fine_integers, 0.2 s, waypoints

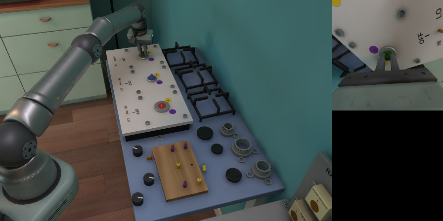R 809 94 85, 17 2 -99, -32 95 -3, 14. Base. Camera -192 -582 854, 63 35 -69, 48 -88 0
80931,9382,8525,-4916,29326,-91,1379,0,0,0

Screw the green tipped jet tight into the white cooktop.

80880,9475,8476,1170,29702,377,1058,5,2,3
